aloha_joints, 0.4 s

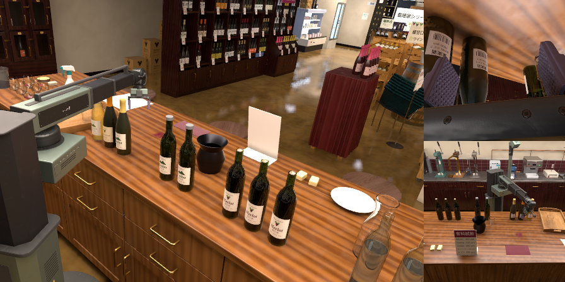R joints 10 160 161 -11 -107 -34, 701 -148 191, -33 -13 -94, 38 -92 -1, 94. Torso joints 752. Base. Camera -963 -772 852, 90 10 -43, 16 -98 9
[0.173, 0.160, 0.161, -0.193, -1.873, -0.595, 1.00, 0.752, 0.000, 0.000, 0.000]

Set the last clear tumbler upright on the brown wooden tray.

[0.295, 0.147, 0.148, -0.283, -1.872, -0.770, 1.00, 0.752, 0.000, 0.000, 0.000]
